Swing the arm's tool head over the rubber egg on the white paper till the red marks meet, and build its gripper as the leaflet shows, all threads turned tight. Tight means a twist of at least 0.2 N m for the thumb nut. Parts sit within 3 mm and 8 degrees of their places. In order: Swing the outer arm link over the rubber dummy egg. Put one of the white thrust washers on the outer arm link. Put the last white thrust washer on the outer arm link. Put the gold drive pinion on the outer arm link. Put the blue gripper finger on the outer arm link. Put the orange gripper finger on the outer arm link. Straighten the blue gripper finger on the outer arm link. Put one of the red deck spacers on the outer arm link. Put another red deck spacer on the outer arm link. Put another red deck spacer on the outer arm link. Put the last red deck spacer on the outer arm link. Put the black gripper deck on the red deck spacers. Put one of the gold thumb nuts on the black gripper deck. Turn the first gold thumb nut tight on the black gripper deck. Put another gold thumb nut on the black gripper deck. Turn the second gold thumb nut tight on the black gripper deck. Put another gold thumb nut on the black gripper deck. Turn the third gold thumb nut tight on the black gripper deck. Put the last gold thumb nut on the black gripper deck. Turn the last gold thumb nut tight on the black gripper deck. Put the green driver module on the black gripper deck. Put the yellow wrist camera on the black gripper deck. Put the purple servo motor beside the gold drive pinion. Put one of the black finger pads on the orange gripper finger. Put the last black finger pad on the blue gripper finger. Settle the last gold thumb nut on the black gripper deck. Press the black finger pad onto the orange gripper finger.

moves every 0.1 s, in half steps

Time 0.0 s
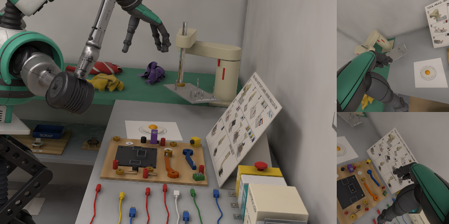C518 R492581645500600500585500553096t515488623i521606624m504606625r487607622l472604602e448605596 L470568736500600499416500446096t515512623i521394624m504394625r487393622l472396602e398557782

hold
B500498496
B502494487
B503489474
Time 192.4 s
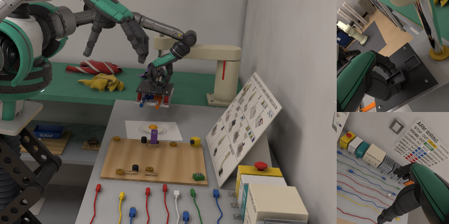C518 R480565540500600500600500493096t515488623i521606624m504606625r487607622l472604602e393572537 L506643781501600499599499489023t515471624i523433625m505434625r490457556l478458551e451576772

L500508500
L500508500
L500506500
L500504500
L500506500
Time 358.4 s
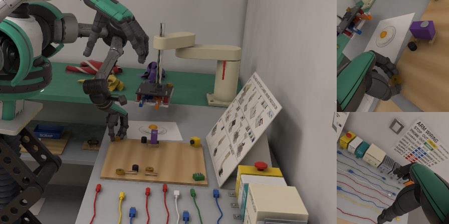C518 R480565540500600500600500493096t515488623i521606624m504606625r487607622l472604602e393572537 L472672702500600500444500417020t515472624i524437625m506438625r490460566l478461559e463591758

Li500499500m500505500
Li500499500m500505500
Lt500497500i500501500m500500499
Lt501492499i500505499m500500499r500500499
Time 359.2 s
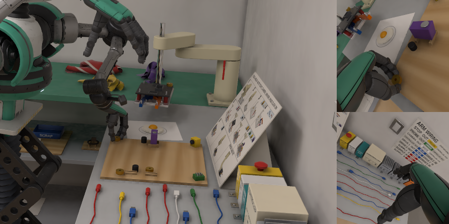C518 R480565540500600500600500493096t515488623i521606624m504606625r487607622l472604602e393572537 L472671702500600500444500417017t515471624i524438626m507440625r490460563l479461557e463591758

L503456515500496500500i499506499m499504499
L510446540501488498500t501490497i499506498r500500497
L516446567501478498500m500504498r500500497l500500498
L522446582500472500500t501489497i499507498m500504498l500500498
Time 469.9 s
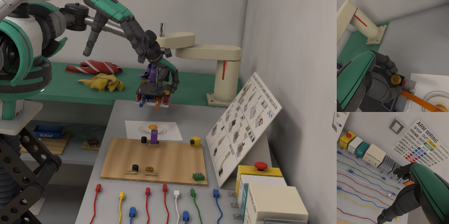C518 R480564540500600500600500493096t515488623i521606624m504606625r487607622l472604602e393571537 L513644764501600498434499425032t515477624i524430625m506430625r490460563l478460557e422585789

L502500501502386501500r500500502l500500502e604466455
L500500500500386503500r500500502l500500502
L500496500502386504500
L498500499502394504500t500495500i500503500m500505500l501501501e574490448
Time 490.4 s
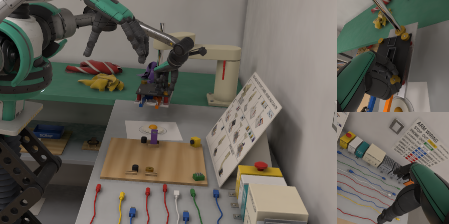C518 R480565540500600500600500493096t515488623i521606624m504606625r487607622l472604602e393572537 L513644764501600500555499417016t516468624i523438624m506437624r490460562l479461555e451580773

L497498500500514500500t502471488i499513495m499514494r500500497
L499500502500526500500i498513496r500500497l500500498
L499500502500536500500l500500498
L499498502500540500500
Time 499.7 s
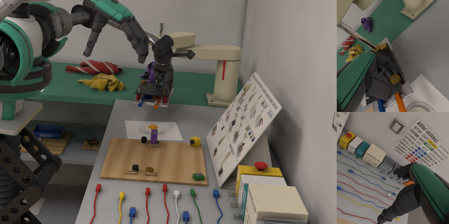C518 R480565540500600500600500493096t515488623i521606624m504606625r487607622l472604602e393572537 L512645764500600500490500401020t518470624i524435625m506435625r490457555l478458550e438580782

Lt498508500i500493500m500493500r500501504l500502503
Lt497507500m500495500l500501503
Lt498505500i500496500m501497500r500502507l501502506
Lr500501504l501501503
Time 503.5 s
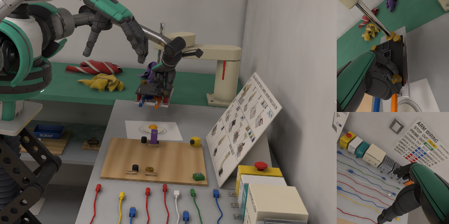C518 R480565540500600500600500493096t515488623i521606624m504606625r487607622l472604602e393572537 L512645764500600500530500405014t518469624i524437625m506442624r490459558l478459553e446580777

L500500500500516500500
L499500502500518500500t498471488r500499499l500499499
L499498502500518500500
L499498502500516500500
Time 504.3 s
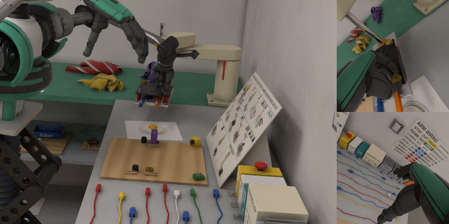C518 R480565540500600500600500493096t515488623i521606624m504606625r487607622l472604602e393572537 L512645764500600500506500400013t520468624i525437625m506442624r490457556l478458551e442580780

L502498501500512500500
L502498501498508499500
L502498501498508499500t492472488
L502498501500508500500
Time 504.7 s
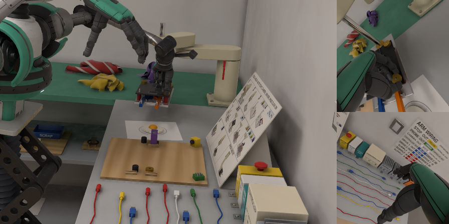C518 R480565540500600500600500493096t515488623i521606624m504606625r487607622l472604602e393572537 L512645764500600500500500400013t520468624i525437625m506442624r490457556l478458551e440580781

L502498501500506500500
L502498501500506500500
Lt491473488m500508496
hold
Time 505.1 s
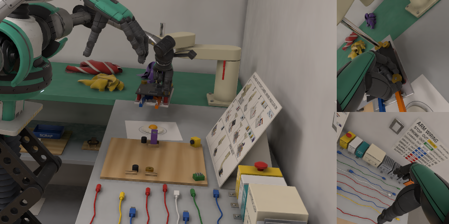C518 R480565540500600500600500493096t515488623i521606624m504606625r487607622l472604602e393572537 L512645764500600500497500400013t519468624i525437625m506442624r490457556l478458551e439580781

hold
Lt495486495i498508497m500504498
Lt501500500i500500501m501500500
Lt501501500i500499500m500499500
Lt500501500i500498500m500498500
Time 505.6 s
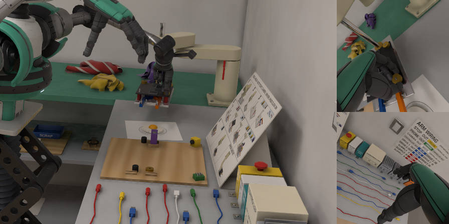C518 R480565540500600500600500493096t515488623i521606624m504606625r487607622l472604602e393572537 L512645764500600500496500400017t521470624i525435626m505442625r490457556l478458551e439580781

L500500500t499501500m500497500
Lt499502500i500497500m500497500
Lt497507500i500494500m501489500r500500503l501502502
Lt495507500i499496500m501487500r500501504l500501503
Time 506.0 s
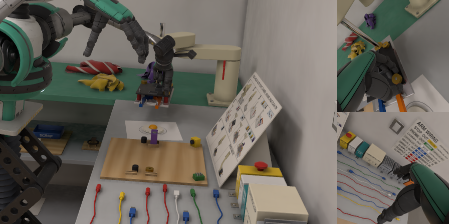C518 R480565540500600500600500493096t515488623i521606624m504606625r487607622l472604602e393572537 L512645764500600500496500400027t519475624i525431625m506434624r490458557l478459552e439580782

Lt496504500m501491501r500502507l501502506
Lm500497501
Lm500501501r500500503l500500503
Lr500500502l500500502
Lt499500500m500501500r500500502l500500502
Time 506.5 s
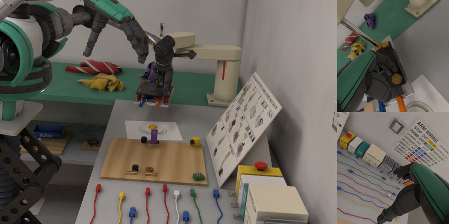C518 R480565540500600500600500493096t515488623i521606624m504606625r487607622l472604602e393572537 L512645764500600500496500400033t516477624i524430625m506429626r490459564l478460558e439580782

hold
Lr500500502
L500488500t500501500i500499500m500499500r500501501
L500466500
L500454494500502500500
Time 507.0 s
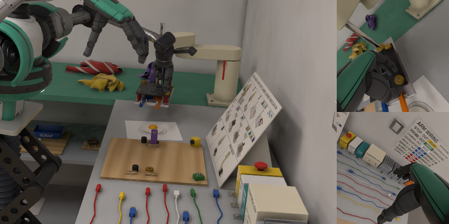C518 R480565540500600500600500493096t515488623i521606624m504606625r487607622l472604602e393572537 L512640764500600500496500400034t515478624i524429625m506428626r490460566l479461559e439580782

L499458483500504500500
L496474462500510500500
L494494434500516500500
L493506413500522500500e530488478
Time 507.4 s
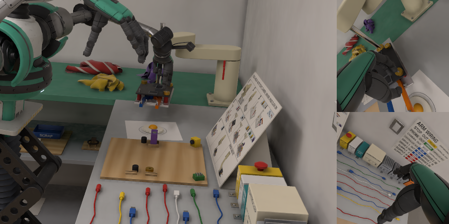C518 R480565540500600500600500493096t515488623i521606624m504606625r487607622l472604602e393572537 L511636753500600500487500401035t515478624i524429625m506428626r490460566l479461559e440578781

L492510398500526500500e535484472
L490510394500526500500
L490512394500526500500
L492510396499526502500
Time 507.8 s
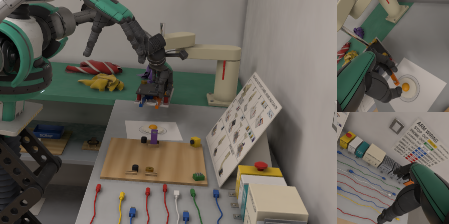C518 R480565540500600500600500493096t515488623i521606624m504606625r487607622l472604602e393572537 L510638731501600501468501405035t515478624i524429625m506428626r490460566l479461559e449575774

L490514394499526502500
L489516396497528500500
L492516396498528499500
L491518397500526500500
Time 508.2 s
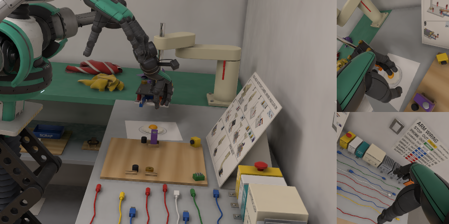C518 R480565540500600500600500493096t515488623i521606624m504606625r487607622l472604602e393572537 L508642709501600501450501413035t515478624i524429625m506428626r490460566l479461559e459575763

L492520396500524500500e543498434
L492522396497524500500e540502429
L491522397497524500500e536504428
L489526399500524500500
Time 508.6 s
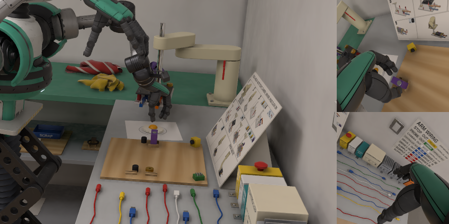C518 R480565540500600500600500493096t515488623i521606624m504606625r487607622l472604602e393572537 L506647687500600500436500423035t515478624i524429625m506428626r490460566l479461559e467575748

L491528400500524500500
L492528398498524499500
L492528398498524499500
L489530399498524499500
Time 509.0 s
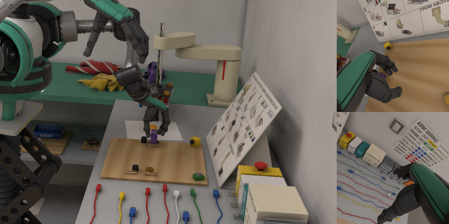C518 R480565540500600500600500493096t515488623i521606624m504606625r487607622l472604602e393572537 L505653665500600501423501436035t515478624i524429625m506428626r490460566l479461559e473579731

L491530400498524499500
L491530403500524500500
L493532410500524500500
L495532429498518499500
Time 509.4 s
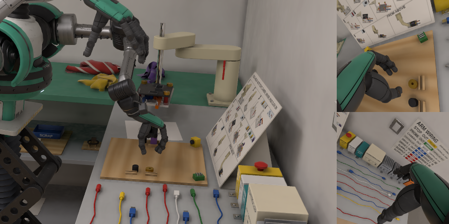C518 R480565540500600500600500493096t515488623i521606624m504606625r487607622l472604602e393572537 L503660645500600501413501450035t515478624i524429625m506428626r490460566l479461559e474584714

L497534458498510499500
L500526482
hold
hold
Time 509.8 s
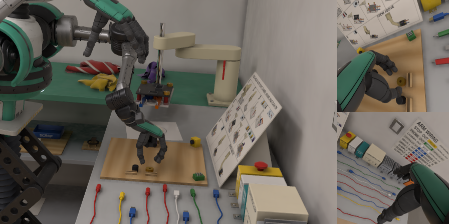C518 R480565540500600500600500493096t515488623i521606624m504606625r487607622l472604602e393572537 L503664641501600501412501452035t515478624i524429625m506428626r490460566l479461559e474587708

hold
hold
L499514502499500502500
L496530502
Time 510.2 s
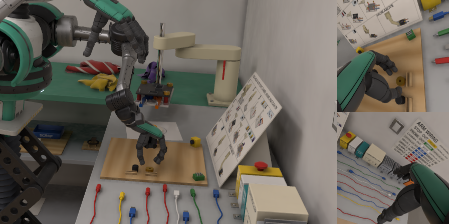C518 R480565540500600500600500493096t515488623i521606624m504606625r487607622l472604602e393572537 L503666641500600500412500452035t515478624i524429625m506428626r490460566l479461559e474587708

L496536502
L499530502
L500516500
L500506500
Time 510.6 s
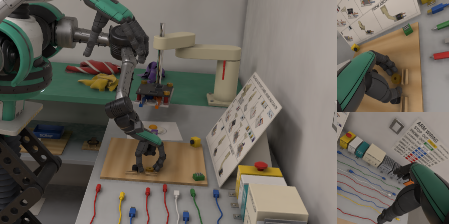C518 R480565540500600500600500493096t515488623i521606624m504606625r487607622l472604602e393572537 L502671641500600500412500452035t515478624i524429625m506428626r490460566l479461559e473591707

hold
Lt500497500i500503500m500503500
Lt500495500i500505500m500505500
Li500505500
Lt500496500i500505500m500506500
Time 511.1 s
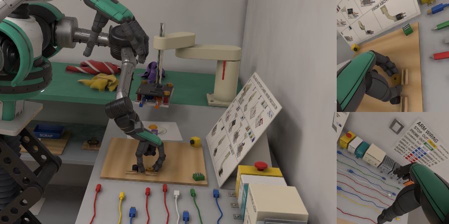C518 R480565540500600500600500493096t515488623i521606624m504606625r487607622l472604602e393572537 L503672641500600500412500452027t515474624i524433625m506432626r490460566l479461559e473591707

Lt500496500i500505500m500506500
Lt500496500i500505500m500506500
Lt500496500i500506500m500506500
Lt500501500i500501500m500506500
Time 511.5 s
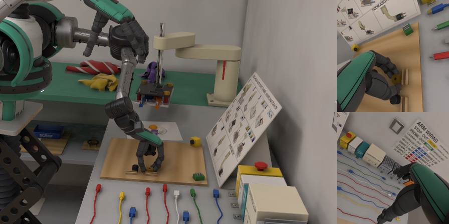C518 R480565540500600500600500493096t515488623i521606624m504606625r487607622l472604602e393572537 L503671641500600500412500452019t515471625i524436626m506438626r490460566l479461559e473591707

Lt500498499i499503499m500502499
Lt500492498i499505498m500503498r500499499l500500499
Lt501486496i499506498m500504497r500500497l500500497
L499496502t501485496i499507498m500505497l501500497
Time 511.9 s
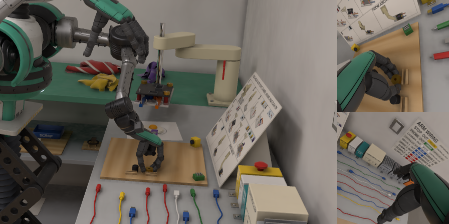C518 R480565540500600500600500493096t515488623i521606624m504606625r487607622l472604602e393572537 L503672641500600500412500452017t515471624i524438626m506439625r490460565l478460558e473591707

L498480506t501488497i499506498m500504498r500500497
L498462517500496500500t501491498r500500497l501499498
L496456544500488500500m500503499r500500497l500500498
L493462573500480500500r500500497l500500498
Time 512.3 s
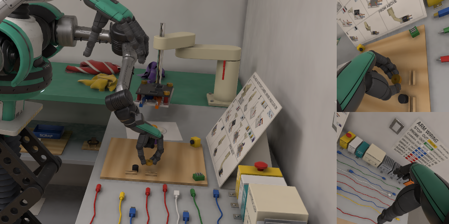C518 R480565540500600500600500493096t515488623i521606624m504606625r487607622l472604602e393572537 L502665645500600500414500449017t515470624i524438625m506439625r490460561l479460555e474587712

L490464594500474500500r500500497l500500498
L488464603500472500500t501489497m500504498l500499498
L488464606500472500500t501487496i499507498m499505498r500499498l500499498
L488466606502472501500l500499498
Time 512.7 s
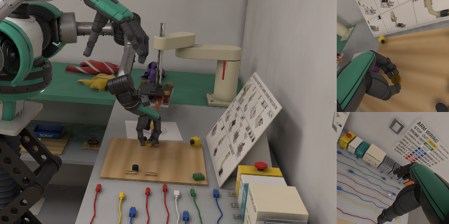C518 R480565540500600500600500493096t515488623i521606624m504606625r487607622l472604602e393572537 L499658666501600499425500434017t515470624i524438625m506439625r491460558l479459553e473582729

L487466605502472501500r499499498
L487466605502472501500r499499499l500499499
L488466606502472501500
L490468607502472501500
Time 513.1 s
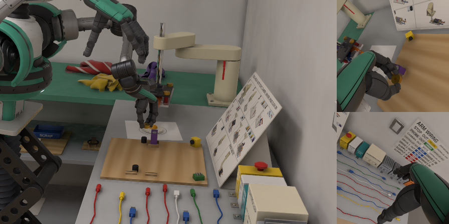C518 R480565540500600500600500493096t515488623i521606624m504606625r487607622l472604602e393572537 L497651688501600499440500420016t515470624i524437625m506439625r490459557l478458551e468578748

L488472609502472501500r500498499
L487474607502472501500
L487474607502472501500
L487476610502472501500
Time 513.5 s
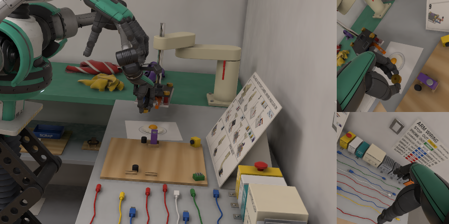C518 R480565540500600500600500493096t515488623i521606624m504606625r487607622l472604602e393572537 L494645711500600499457499410016t515470624i524437625m506439625r490457556l478458551e457576766

L487478610500472500500
L487480610500472500500
L488482609503474500500
L487484607503474500500
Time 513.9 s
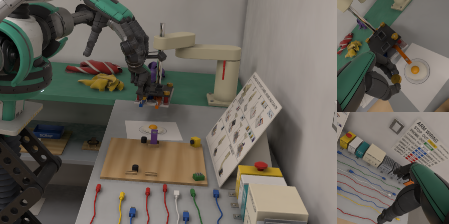C518 R480565540500600500600500493096t515488623i521606624m504606625r487607622l472604602e393572537 L491641734501600499476499403016t515470624i524437625m506439625r490457556l478458551e440579781

L487484607502472501500
L487486607502472501500
L488488603502474501500
L490492594503476500500
